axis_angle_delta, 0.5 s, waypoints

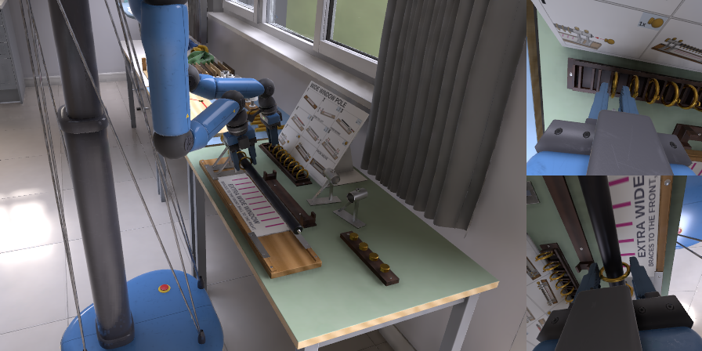R 361 6 112, 22 2 -98, -98 1 -22, 50. L 578 257 64, 21 0 -98, -1 -100 0, 22. Base. Camera -132 -1263 781, 36 81 -46, 92 -38 4

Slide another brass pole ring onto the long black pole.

right position: 0.1 2.0 0.1; rotation: 0.92 0.38 0.06 0.4; gripper: 4.4
left position: 0.2 0.0 -1.3; rotation: 0.12 -0.99 -0.09 0.1
base: 0.0 0.0 0.0
